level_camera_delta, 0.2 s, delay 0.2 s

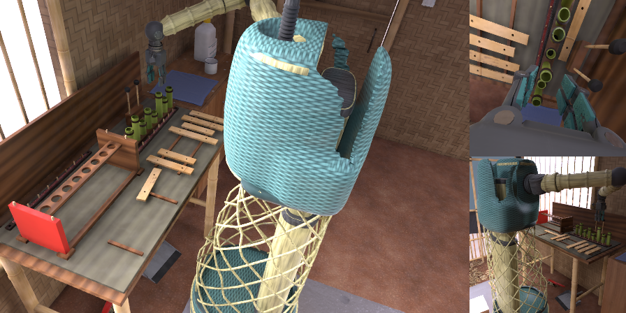R -285 842 1533, -1 100 0, -95 -1 32, 47. Base. Camera 1084, 6 64 77, 99 -10 0

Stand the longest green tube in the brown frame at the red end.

R496535512501502501499 B500500500
